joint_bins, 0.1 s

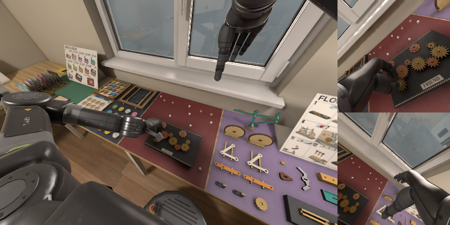R joints 116 9 -65 93 75 -113 77, 438 29 431, 0 0 -100, 100 0 0, 96, tips 15 -12 123, 21 106 124, 4 106 125, -13 107 122, -28 104 102. L joints 84 71 -108 139 29 -65 81, 367 236 56, -1 0 -100, -100 7 0, 14, tips 16 -32 125, 24 -62 125, 7 -62 126, -9 -40 66, -22 -39 60. Torso joints 250. Camera 107 36 575, 61 29 -74, 40 -92 -3

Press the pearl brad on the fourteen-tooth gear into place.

128 128 128 128 128 128 128 255 128 128 128 128 128 128 128 128 128 128 128 128 128 128 128 126 128 127 129 124 128 130 41 128 129 128 128 128 128 128 128 128 128 128 128 128 128 128 128
